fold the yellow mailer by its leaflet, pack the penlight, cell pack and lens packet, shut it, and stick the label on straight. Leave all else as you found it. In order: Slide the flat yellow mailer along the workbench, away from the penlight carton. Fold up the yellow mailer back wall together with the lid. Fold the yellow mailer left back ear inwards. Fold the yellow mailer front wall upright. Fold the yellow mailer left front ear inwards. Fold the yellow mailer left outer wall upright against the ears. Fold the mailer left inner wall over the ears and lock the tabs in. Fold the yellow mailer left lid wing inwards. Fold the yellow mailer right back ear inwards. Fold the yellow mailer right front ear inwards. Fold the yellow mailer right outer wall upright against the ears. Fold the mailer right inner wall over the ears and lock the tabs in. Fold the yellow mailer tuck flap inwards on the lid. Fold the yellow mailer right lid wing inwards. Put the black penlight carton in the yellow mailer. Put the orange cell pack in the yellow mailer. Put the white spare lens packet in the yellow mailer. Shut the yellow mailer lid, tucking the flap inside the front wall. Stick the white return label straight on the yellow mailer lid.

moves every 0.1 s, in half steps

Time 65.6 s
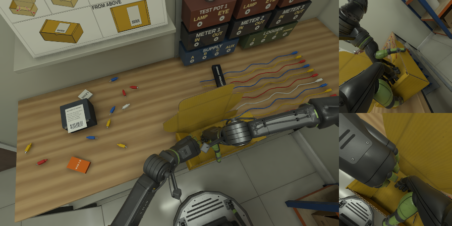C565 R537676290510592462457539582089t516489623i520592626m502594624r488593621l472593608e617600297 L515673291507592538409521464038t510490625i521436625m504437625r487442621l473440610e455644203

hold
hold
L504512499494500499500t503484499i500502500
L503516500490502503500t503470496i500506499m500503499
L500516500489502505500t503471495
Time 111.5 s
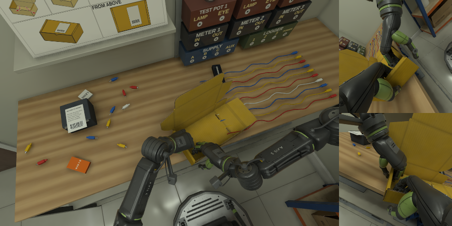C565 R524678280463593492464494593042t516518624i521574625m504575625r487575622l472578610e619618293 L508676294494598518407501463003t517462623i523443625m503446624r488448621l473446609e463647212

R477502485490500497500
R482502488492500496500
R487502492493498497500r500501500
R491502494494498499500
R494502495494500499500 L504496499500500497500
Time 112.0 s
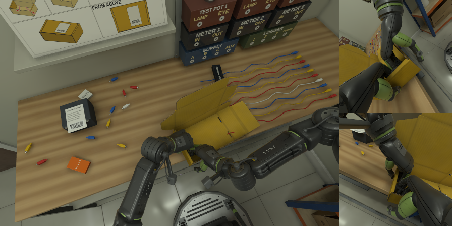C565 R520678277465593487464500593042t516518624i521575625m504575625r488573621l472578610e614618293 L507676294493598518407501463003t516463623i523444625m503446624r488447621l473446609e463647212

Rr500503501
R498502497r500503501 Lt501467483i496519491m501509496l500501500
Rr500504501 L506494498
hold
hold
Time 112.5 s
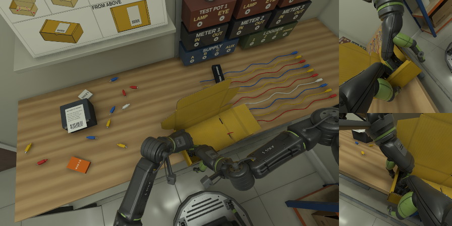C565 R519678277465593486464501593042t516518624i521575625m504575625r488574621l472578610e613618293 L507676295494598519407502462003t515464624i526446624m503446624r488447621l473447609e463647212

R497502500497500500500r499505501 L504494499500504500500
R496502501497502500500 L503494500500506500500
R495502503498506501500 L502496503499508498500
R493502505500508500500i501499500 L503496505499510498500t502466482i494519490l501500500
R491502504499508498500r499505501 L502498506500510500500
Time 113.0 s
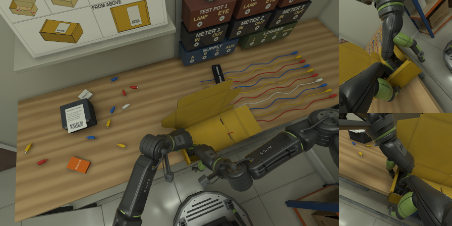C565 R518678278465593488469501595042t516518624i521575625m504575625r488575622l472578610e611619293 L507676296495598519406502467003t515464624i524446624m503446624r488447621l473447609e463646214

R491502504497506500500e486498500 L501498504500510500500
R493502500498504501500 L501500504499508498500i500516492m502508495l499500500
R493504500498504501500 L503500505
R494508499i501498500 L504500502500502500500t505466483i503515494
R498510497 L504500499m500507497
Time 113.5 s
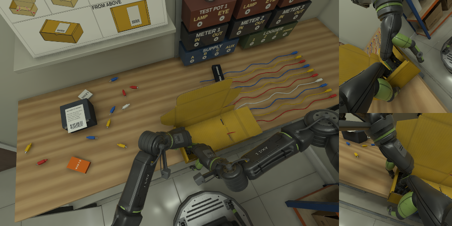C565 R516678279464593490474501597042t516518624i520575625m504575625r487575621l472578610e609620292 L506677297496598518404501472003t513464623i517446624m505446623r488447621l473447609e464646216

R498514497i502499501 L504500499
R498516497 Li500517492
Rr499506502
Ri502501500r498507502
Rr498508502 L506498498
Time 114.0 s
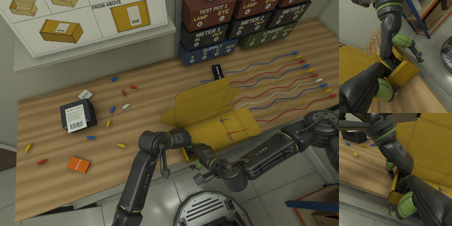C565 R516679280464593491474500597041t516518624i521573626m504575625r488573620l472578610e609620292 L506677298496598519404501472003t514464623i519446624m505446624r488447621l473447609e464646216

Lm500508495
Ri502501500r498508503 Lt503474489i501512494m500506496r500503499
Ri502501500r498509503 Lt501491497i500504498m500502499r500501500
R497514492 Lt500501500i499499500m500499500r500499500l500499500
R495514493i502502500r497509503 L505496497t500503500i499497501m500496501r500496500l500496500
R495514493r497510503 L503492498t500503499i500494500m500494500r500494500l500494500
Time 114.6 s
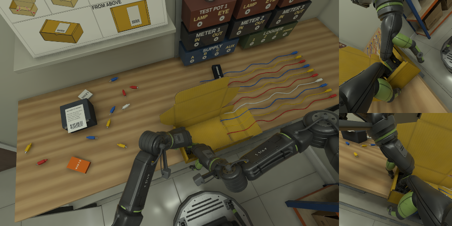C565 R516679280465593491474500597042t516518624i521574625m504575625r488574620l472578610e608620292 L507677298496598519404501473008t514468624i519445624m504445624r488446621l473445609e464646216

L500470497t501514499i500482501m500483501r500480500l500482500
L499444498t501518499i501477500r500483500l499483501
Ri503500500r497509503 L496434498t501514500i502477500m500486501
L493436497499500498500t501504501i502491500r500493500l500491500
Rr497510504 L477452492493494490500t500499501i501501500m500496500
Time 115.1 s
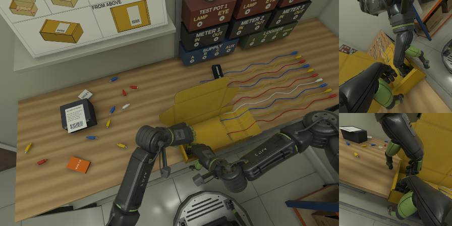C565 R516679279465593491474500597042t516518624i521576625m504575625r488575621l472578610e608620292 L507665297497598519404502473047t515485623i520419625m504426625r488427621l472427610e462641219

L458470483487486482500i500505501
Ri502499500r496510503 L448488475485482476500
Rr496511503 L445498475483482473500t500499500
L443504474480482472500i500501500
L444504476480480472500
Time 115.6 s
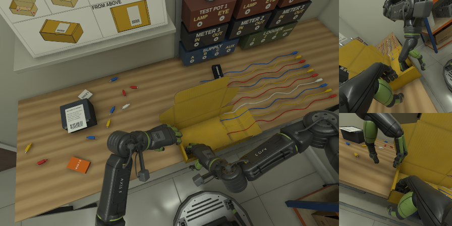C565 R516679280465593491474499597042t516518624i521576625m504575625r488574622l472578610e608620292 L494660291517598505412518457044t515483624i521423626m504424625r488424622l472422610e456641211

L450504481482480474500
Rr496512502 L459506490482482474500
Ri503498501 L471510504483482473500
L479516515483480473500
L483516522482480474500
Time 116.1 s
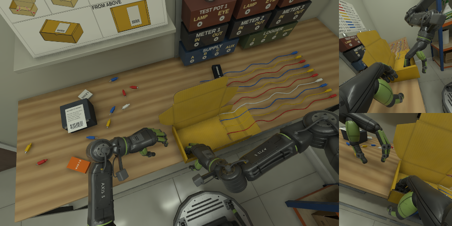C565 R516679279464593491474499597043t516518624i521576626m504575625r488576622l472578610e608620292 L485662289543590495428530437044t515483624i521424626m504424625r488424622l472422610e455642207

Ri502497500 L486516522482482474500
L486514522482480474500
Ri502497499 L485516520482480474500
L485516520483480473500
L488516521484482474500
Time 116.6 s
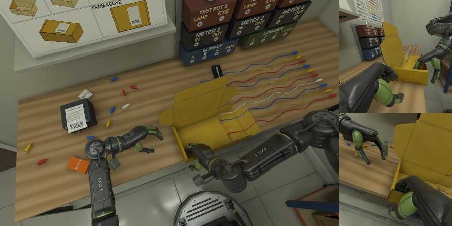C565 R516679280464593491474499597042t516518624i521576626m504575625r488576622l472578610e608620292 L481666295566574490450534420044t515483624i521424626m504424625r488423622l472422610e459643212

L487516519483482476500
L487516519482480474500
Ri502496500r496510502 L487516519482480474500
Ri502496499 L488516521482480474500
L493516522484480474500
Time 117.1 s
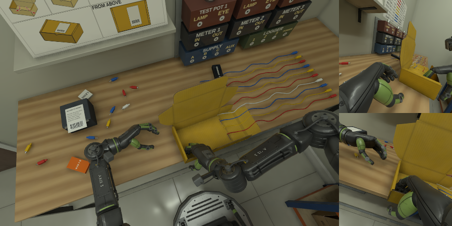C565 R516679280465593491474499597042t516518624i521576626m504575625r487576622l472578610e608620292 L478670301585553493475529408044t515483624i521424626m504424625r488423622l472422610e462643217

L506514523485482476500
Ri502496500r496510502 L526508523487486482500
L546504524492492489500
L556500524494494492500e533524501
L559498524494494492500
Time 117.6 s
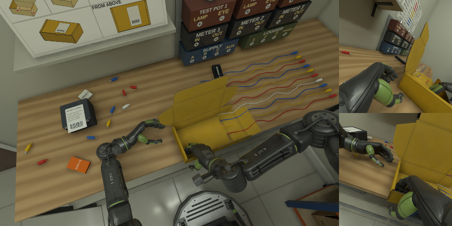C565 R516679280464593491474499597042t516518624i521575625m504575625r487575622l472578610e608620292 L487672308592538499490522403044t515483624i521424626m504424625r488423622l472422610e469647219

Ri502495500 L558500523495494493500
L552500522495494493500
L534500513
Ri501495499
hold
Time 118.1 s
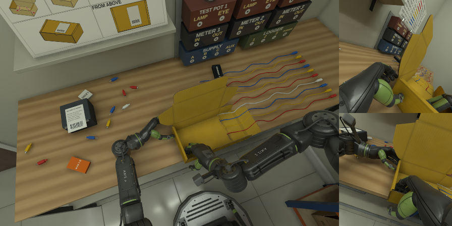C565 R516679280464593491474499597042t516518624i521575626m504575625r487575622l472578610e608620292 L497672313594534501494519402044t515483624i521424626m504424625r488423622l472422610e474650220

hold
hold
hold
L500496497
hold
hold
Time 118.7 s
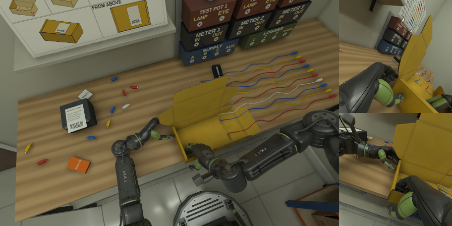C565 R516679280464593491474499597042t516518624i521575625m504575625r487575622l472578610e608620292 L497672312594534501494519402044t515483624i521424626m504424625r488423622l472422610e474651219

hold
L501498492
Ri502494500r497511502 L504498485
L504500485
L504498488
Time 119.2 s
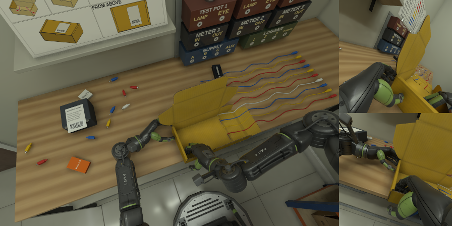C565 R516679280464593491474499597042t516518624i521575626m504575625r487575622l472578610e608620292 L498672310594534501494519402045t515483624i521421626m504424625r488423622l472422610e473652216

L504498488
L504500488
Ri501495499 L505500489i501505499
L506498491
Li500507499
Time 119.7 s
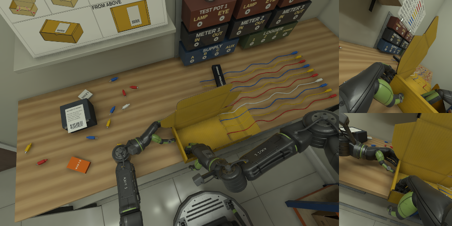C565 R516679280464593491474499597042t516518624i521575625m504575625r488575621l472578610e608620292 L498672308594534501495519402046t515483624i521420625m504424625r488423622l472422610e473654213

hold
L502500496i500508499
Lm499500500
Li500509499
Li500509500
Li500510500
Le485492496
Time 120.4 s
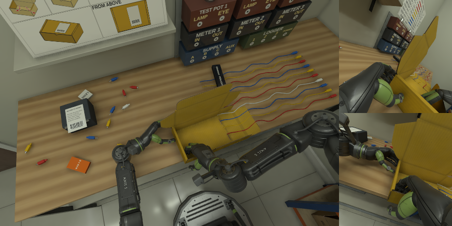C565 R516679280464593491474499597042t516518624i521574625m504575625r488575621l472578610e608620292 L498672308594534502495519402045t515483624i521421626m503424625r488423622l472422610e473654213

Li501511499e468484493
L504500495e461478493
Le462474495
Li500511498e464472498
Le468472500
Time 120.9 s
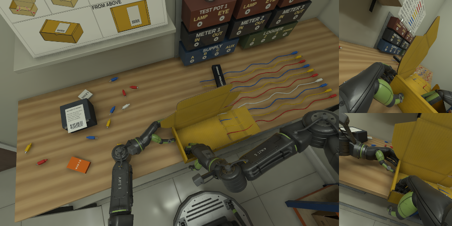C565 R516679280464593491474499597042t516518624i521574625m504575625r487575621l472578610e608620292 L498671308594534502495519402045t515483624i522422626m503424625r488423622l472422610e463647212

Li499511498e470472502
Ri501496499r497512502 Le472472505
Le475470506
Li500511499e476470507
Le478470511
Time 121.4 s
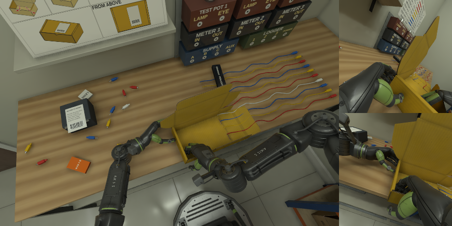C565 R516679279464593491474499597042t516518624i521574625m504575625r488575621l472578610e608620292 L498672308594533502495519402044t515483624i521423625m503424625r488423622l472422610e456640213

Ri501497500 Le481468511
Le482468513
Le485470513
L503500493e488472514
Ri501497500 Le494482509
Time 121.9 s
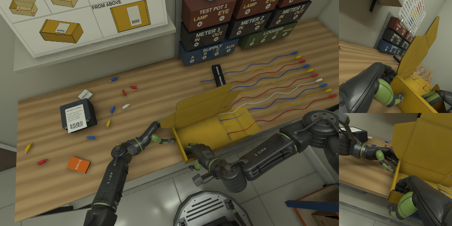C565 R516679279464593491474499597042t516518624i521574625m504575625r488575621l472578610e608620292 L498672308594533502495519402044t515483624i521423626m503424625r488423622l472422610e451631217

Ri501498500
hold
hold
Ri501499500r497513502 L503478498495500503500
L502456499489500505500i501510498
